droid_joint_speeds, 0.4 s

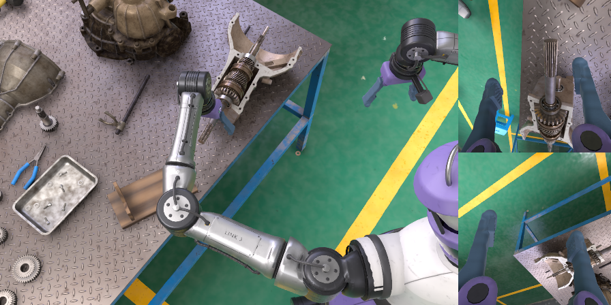R joints 123 9 -95 79 -58 96 -109, 446 4 1169, 0 0 -100, 0 100 0, 100. L joints 89 61 -82 77 96 -95 -7, 539 441 981, 0 -14 -99, 41 90 -13, 100. Torso joints 216. Camera -148 455 2168, 45 -4 -89, -14 -99 -3

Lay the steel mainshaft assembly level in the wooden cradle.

[0.01, -0.01, 0.00, -0.02, 0.01, 0.01, -0.01, 0.00, 0.38, -0.37, -0.49, -0.18, -0.20, 0.03, -0.14, 0.00, -0.006]
